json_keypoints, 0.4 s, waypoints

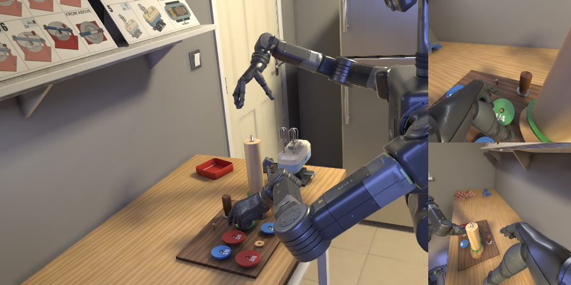R 478 -309 355, -29 41 -87, 81 58 0, 96, tips 15 -12 123, 21 106 124, 4 106 125, -13 107 122, -28 104 102. L 498 -51 39, 22 -47 -85, -90 -43 0, 58, tips 15 4 125, 15 -96 126, 6 -44 75, -10 -41 66, -21 -39 60. Base. Camera 196 1092 751, 29 -89 -35, -96 -26 -12
{"right": {"points": [512.3, -357.7, 458.8, 430.7, -342.3, 354.6, 525.1, -274.9, 355.1], "thumb": [15.0, -12.1, 123.1], "index": [21.1, 105.7, 124.2], "middle": [4.0, 106.4, 125.3], "ring": [-12.5, 106.7, 121.6], "little": [-28.1, 104.4, 102.2]}, "left": {"points": [471.7, 4.9, 141.6, 462.9, -68.2, 39.0, 533.6, -34.6, 38.9], "thumb": [15.1, 3.5, 124.6], "index": [14.7, -95.5, 125.7], "middle": [6.2, -43.9, 74.5], "ring": [-9.8, -40.6, 65.6], "little": [-20.9, -39.4, 59.6]}, "base": [0.0, 0.0, 0.000]}

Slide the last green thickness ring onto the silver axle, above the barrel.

{"right": {"points": [512.2, -357.5, 458.9, 430.6, -342.1, 354.6, 525.0, -274.7, 355.2], "thumb": [14.9, -12.0, 123.1], "middle": [3.9, 106.3, 125.3], "ring": [-12.6, 106.7, 121.6], "little": [-28.1, 104.3, 102.2]}, "left": {"points": [471.2, 4.7, 131.4, 468.8, -65.5, 28.8, 527.1, -37.8, 28.8], "thumb": [15.1, -9.7, 125.3], "index": [14.8, -82.3, 126.5], "middle": [6.2, -43.9, 72.5], "ring": [-9.8, -40.6, 64.6], "little": [-20.9, -39.4, 58.6]}, "base": [-0.1, -0.1, 0.000]}
